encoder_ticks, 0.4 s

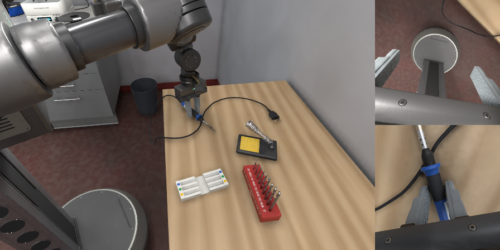R joints 98 -1 -127 78 -65 13 -104, 560 -106 17, 1 -17 -98, -100 -4 0, 25. L joints 130 11 -102 123 -64 30 -155, 381 66 275, 0 0 -100, 0 -100 0, 110. Torso joints 749. Camera 216 -627 540, 38 62 -69, 85 -53 -1
3160,2040,605,2933,1307,2191,861,25,3526,2177,890,3453,1317,2394,285,110,749

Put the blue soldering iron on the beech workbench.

3166,2041,608,2937,1303,2195,864,56,3526,2178,890,3453,1317,2394,285,110,749
